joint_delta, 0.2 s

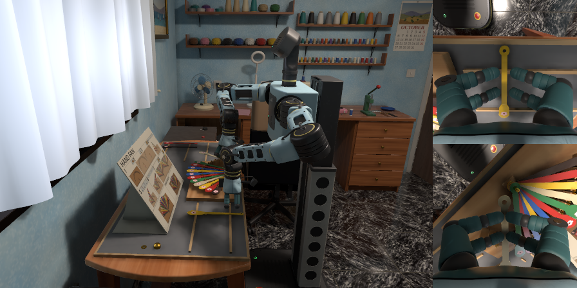R joints 87 27 -103 127 74 -76 50, 319 -16 94, 8 9 -99, 62 77 12, 1, tips 19 -9 108, 19 9 108, -19 9 109, -19 -9 108. L joints 89 94 -118 136 68 -71 -44, 293 327 44, 0 0 -100, 0 100 0, 13, tips 19 14 109, 19 -15 109, -19 -15 109, -19 15 109. Torso joints 685. Base. Camera 320 1376 662, 3 -95 -32, -100 -3 1

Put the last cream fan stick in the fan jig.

R484455502467482506528499t500503499i500496497m500496497r500504498 L500500500501500500500501t500499500i500500500m500500500r500500500 B500500500
